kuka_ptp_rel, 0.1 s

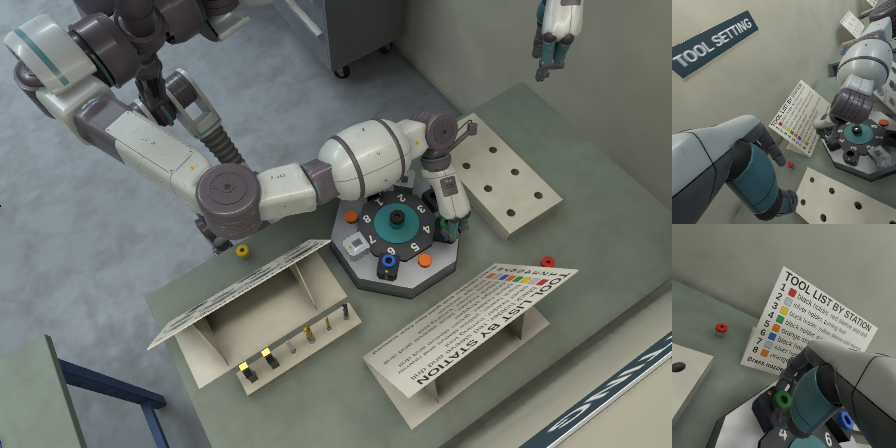R joints 110 -5 -95 69 50 -94 105, 796 244 134, -1 0 -100, 87 -49 -1, 23, tips 21 36 153, 34 80 154, 9 79 154. L joints 108 61 -51 73 100 -90 -37, 772 507 432, 0 -1 -100, -65 76 -1, 25, tips 21 -26 153, 22 -90 155, 9 -54 92. Torso joints 454. Base. Camera 1031 -276 1164, -37 28 -89, 71 70 -7

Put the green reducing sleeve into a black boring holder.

R: PTP_REL {A1 -0.22, A2 -0.04, A3 -0.09, A4 -0.12, A5 -0.18, A6 0.15, A7 0.04}
R: GRIP(8.1)
L: GRIP(25.3)
